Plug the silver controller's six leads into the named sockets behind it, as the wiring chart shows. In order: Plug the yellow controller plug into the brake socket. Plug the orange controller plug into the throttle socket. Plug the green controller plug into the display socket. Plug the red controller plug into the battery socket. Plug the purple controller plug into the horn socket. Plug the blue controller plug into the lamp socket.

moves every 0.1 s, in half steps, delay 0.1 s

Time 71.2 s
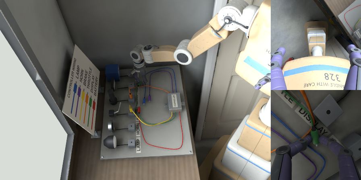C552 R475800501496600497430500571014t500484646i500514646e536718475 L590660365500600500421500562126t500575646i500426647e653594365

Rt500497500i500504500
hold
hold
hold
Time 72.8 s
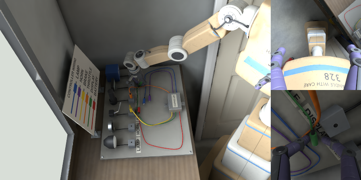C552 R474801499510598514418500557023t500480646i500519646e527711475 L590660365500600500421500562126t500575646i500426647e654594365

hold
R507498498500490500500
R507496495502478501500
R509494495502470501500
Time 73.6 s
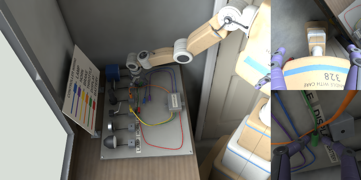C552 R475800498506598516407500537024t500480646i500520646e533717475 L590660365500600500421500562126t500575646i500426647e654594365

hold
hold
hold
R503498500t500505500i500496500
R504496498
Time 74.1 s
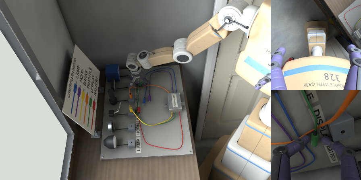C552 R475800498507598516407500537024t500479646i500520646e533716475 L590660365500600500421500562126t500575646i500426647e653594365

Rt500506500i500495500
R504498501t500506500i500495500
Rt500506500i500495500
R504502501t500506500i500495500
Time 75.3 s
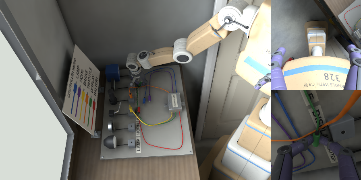C552 R475801498507598516407500537009t500488645i500513646e533716475 L590660365500600500421500562126t500575646i500426647e653594365

R504454501500500500500t500515493i500478489
R505462504t500513494i500481491
R503482505t500515494i500478490
R503492505t500514494i500480491
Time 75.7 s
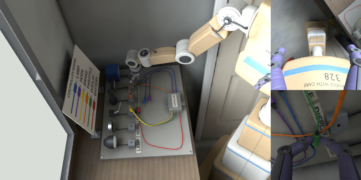C552 R475795498506599516407500537009t500488645i500513646e536718476 L590660365500600500421500562126t500575646i500426647e654594365

R503492503502502501500t500508497i500488496
R503488500504506508500
R504482498506512518500
R507478498510518529500
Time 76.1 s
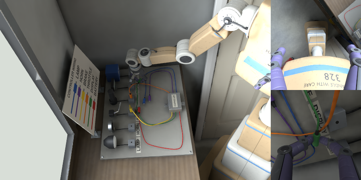C552 R475794499505598517408498539010t500487646i500514647e537719476 L589660365500600500421500562126t500575646i500426647e653594365

R507476498514522537500t500509496i500486494
R505472497513522544500t500511496i500483493
R504472495509520549500t500513494i500481491
R502472494506518549500t500515493i500479490
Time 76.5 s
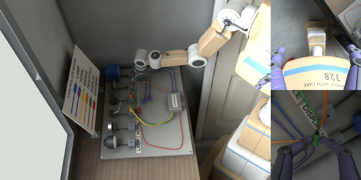C552 R475789499483595526419471551009t500487646i500513647e552726476 L590660365500600500421500562126t500575646i500426647e654594365

R501472496503516549500t500517492i500476488
R501472496499514548500t500518491i500474486
R499472494496510546500e561510483
R501472496493508546500i500474487
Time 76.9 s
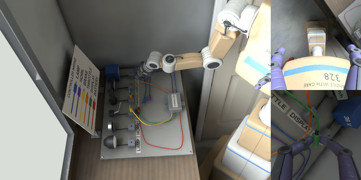C552 R474783498454583531441445559009t500488646i500513646e568730474 L590660365500600500421500562126t500575646i500426647e653594365

R498472496490506546500
R497474495486504545500
R494476492483504543500
R490480490479502542500
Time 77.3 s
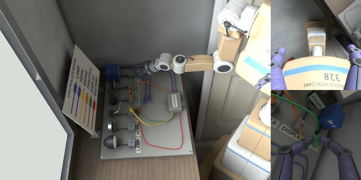C552 R472777496431566529465434567008t500488646i500513646e580732469 L590660365500600500421500562126t500575646i500426647e653594365

R488486490474502541500
R488498490470502540500
R489512491467502537500
R490520497462502536500
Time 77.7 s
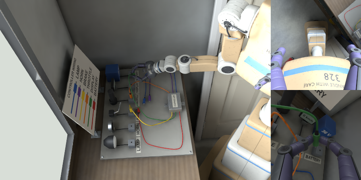C552 R469775494414547520486441580008t500488646i500513646e584732467 L590660365500600500421500562126t500575646i500426647e653594366

R492524501458504535500t500516493i500477489
R494526501453504532500t500518492i500474487
R496522499453504529500t500515493i500478489
R499520502457506524500t500510496i500486494
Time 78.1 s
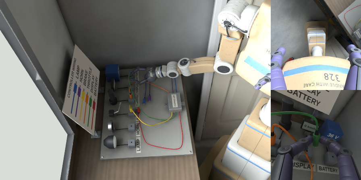C552 R466780493405529511500467594009t500488646i500513646e579732469 L590660365500600500421500562126t500575646i500426647e653594365

R499516502463506516500t500508497i500488496
R500510500471504510500
R500508500481502508500i500488495
R500506500489502504500
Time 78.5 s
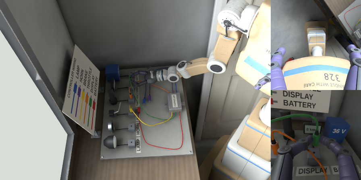C552 R465784493402519508507495600010t500487646i500514647e573732470 L590660365500600500421500562126t500575646i500426647e653594365

R502502501
hold
hold
R503502500501500496500
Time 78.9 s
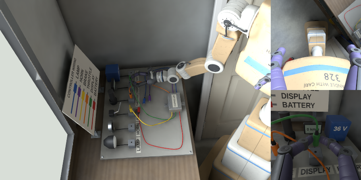C552 R465785493402517508508500600010t500487646i500513646e571731471 L590660365500600500421500562126t500575646i500426647e653594365

R503506500502500494500
R503506500504500493500
R503506503502500491500
R503504500
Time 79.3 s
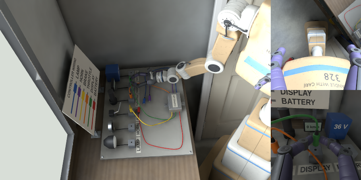C552 R465787493403521508508498600010t500487646i500513646e571731470 L590660365500600500421500562126t500575646i500426647e653594365

R503504500
R503504500
R503502500
R503502500
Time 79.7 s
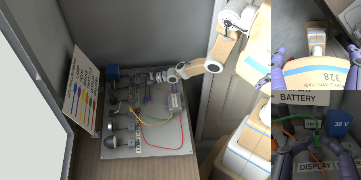C552 R465789493403523508508498600010t500487646i500513646e570731471 L590660365500600500421500562126t500575646i500426647e653594365

R503502500
R503502500
hold
R502500501t500510496i500486494
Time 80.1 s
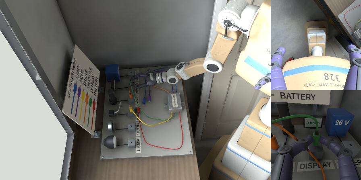C552 R465790493403523508508498600010t500487646i500513646e569731471 L590660365500600500421500562126t500575646i500426647e653594365

Rt500512495i500483493
Rt500514494i500481491
Rt500515493i500478490
Rt500520490i500472485
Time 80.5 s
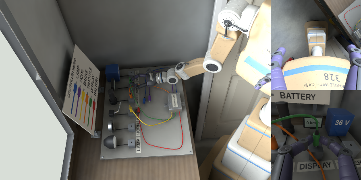C552 R465790493403523508508498600009t500488646i500513646e568731471 L590660365500600500421500562126t500575646i500426647e653594365

Rt500526485i500463477
R504500501t500527485
R504502501i500462476
R502504501498500499500t500526485
R502506501
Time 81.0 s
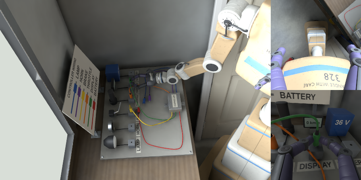C552 R465790493403523508508498600008t500489646i500513646e568731471 L590660365500600500421500562126t500575646i500426647e653594366

R504508501
R504510501
R503510500
R504512501
